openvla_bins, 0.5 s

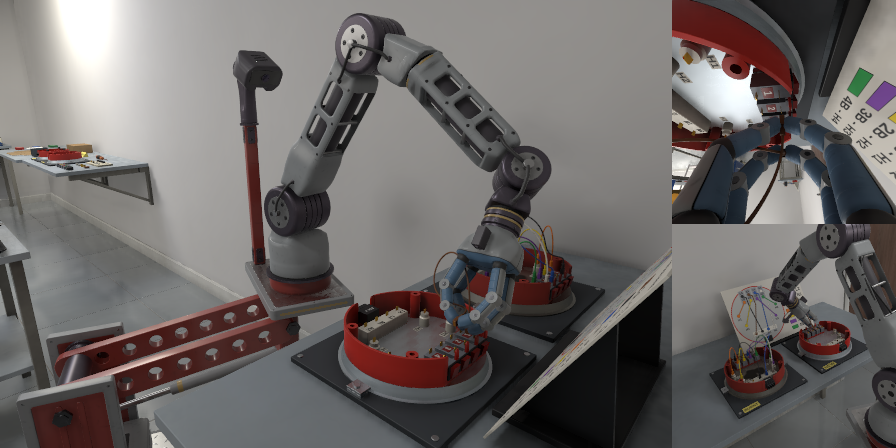R 192 145 658, -42 88 -21, 67 14 -73, 0, tips 18 -9 144, 18 6 145, -18 7 145, -18 -8 145. Base. Camera 414, -2 -96 -27

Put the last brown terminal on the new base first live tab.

127 135 128 128 128 128 0 128 128 128 128 128 128 128 128 128 128 128 128 128 128 128
